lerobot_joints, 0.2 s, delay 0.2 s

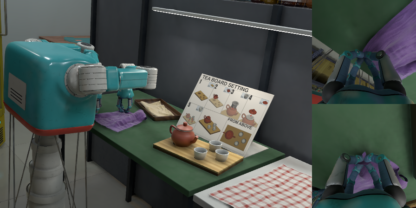R joints 90 7 -78 66 -94 84 -14, 448 76 13, -1 -1 -100, 1 -100 1, 8, tips 0 -10 120, 9 0 119, 0 11 119, -9 0 118. L joints 83 35 -81 133 -101 86 118, 265 79 28, 1 0 -100, 100 5 1, 3, tips 0 8 121, 8 0 120, 0 -8 120, -10 0 119. Torso joints 346. Base. Camera -584 -1384 628, 62 73 -30, 78 -62 9
{"right_j1.pos": 90.3, "right_j2.pos": 6.9, "right_j3.pos": -78.2, "right_j4.pos": 66.1, "right_j5.pos": -93.5, "right_j6.pos": 83.7, "right_j7.pos": -14.3, "right_grip.pos": 6, "right_thumb_x.pos": 0.0, "right_thumb_y.pos": -10.1, "right_thumb_z.pos": 119.8, "right_index_x.pos": 8.5, "right_index_y.pos": 0.0, "right_index_z.pos": 119.3, "right_middle_x.pos": 0.0, "right_middle_y.pos": 11.1, "right_middle_z.pos": 119.1, "right_ring_x.pos": -8.8, "right_ring_y.pos": 0.0, "right_ring_z.pos": 118.5, "left_j1.pos": 83.3, "left_j2.pos": 35.0, "left_j3.pos": -80.5, "left_j4.pos": 133.3, "left_j5.pos": -100.8, "left_j6.pos": 85.8, "left_j7.pos": 117.9, "left_grip.pos": 2, "left_thumb_x.pos": 0.0, "left_thumb_y.pos": 8.2, "left_thumb_z.pos": 121.0, "left_index_x.pos": 8.2, "left_index_y.pos": 0.0, "left_index_z.pos": 120.3, "left_middle_x.pos": 0.0, "left_middle_y.pos": -8.1, "left_middle_z.pos": 120.3, "left_ring_x.pos": -10.0, "left_ring_y.pos": 0.0, "left_ring_z.pos": 119.5, "t1.pos": 346.3, "forward.pos": 0.0, "left.pos": 0.0, "turn_left.pos": 0.0}

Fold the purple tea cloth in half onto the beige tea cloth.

{"right_j1.pos": 91.6, "right_j2.pos": 7.7, "right_j3.pos": -77.3, "right_j4.pos": 66.9, "right_j5.pos": -92.6, "right_j6.pos": 84.9, "right_j7.pos": -14.0, "right_grip.pos": 0, "right_thumb_x.pos": 0.0, "right_thumb_y.pos": -0.1, "right_thumb_z.pos": 114.8, "right_index_x.pos": -5.5, "right_index_y.pos": 0.0, "right_index_z.pos": 111.1, "right_middle_x.pos": 0.0, "right_middle_y.pos": -2.9, "right_middle_z.pos": 112.1, "right_ring_x.pos": 3.5, "right_ring_y.pos": 0.0, "right_ring_z.pos": 111.4, "left_j1.pos": 83.3, "left_j2.pos": 35.0, "left_j3.pos": -80.5, "left_j4.pos": 133.3, "left_j5.pos": -100.7, "left_j6.pos": 85.8, "left_j7.pos": 117.9, "left_grip.pos": 0, "left_thumb_x.pos": 0.0, "left_thumb_y.pos": -2.7, "left_thumb_z.pos": 114.5, "left_index_x.pos": -7.2, "left_index_y.pos": 0.0, "left_index_z.pos": 110.7, "left_middle_x.pos": 0.0, "left_middle_y.pos": 7.5, "left_middle_z.pos": 109.9, "left_ring_x.pos": 4.0, "left_ring_y.pos": 0.0, "left_ring_z.pos": 111.1, "t1.pos": 346.4, "forward.pos": 0.0, "left.pos": 0.0, "turn_left.pos": 0.0}
